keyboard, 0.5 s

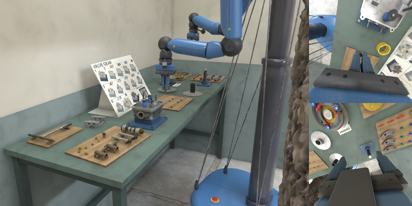R 283 219 2035, 0 100 0, 60 0 80, 94. L 55 343 1374, 0 100 1, -96 0 28, 10. Base. Camera 484, 0 30 95, 100 0 0

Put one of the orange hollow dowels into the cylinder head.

L> a40 r39 s68 e31 x10
